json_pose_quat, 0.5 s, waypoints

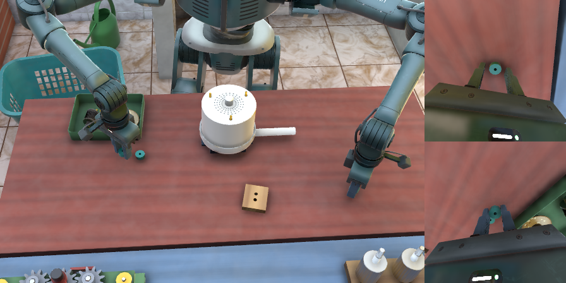R 453 -235 48, 0 0 -100, -53 -85 0, 25. L 477 378 23, 0 1 -100, 93 -37 0, 43. Base. Camera 1194 72 1053, -62 -6 -78, -11 99 1
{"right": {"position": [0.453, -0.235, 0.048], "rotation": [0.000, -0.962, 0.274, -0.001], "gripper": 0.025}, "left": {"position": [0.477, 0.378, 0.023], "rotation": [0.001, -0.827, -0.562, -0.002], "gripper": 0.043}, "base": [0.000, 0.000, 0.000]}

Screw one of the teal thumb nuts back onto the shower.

{"right": {"position": [0.422, -0.174, 0.125], "rotation": [0.001, -0.995, 0.099, 0.000], "gripper": 0.016}, "left": {"position": [0.477, 0.378, 0.015], "rotation": [0.001, -0.827, -0.562, -0.003], "gripper": 0.016}}
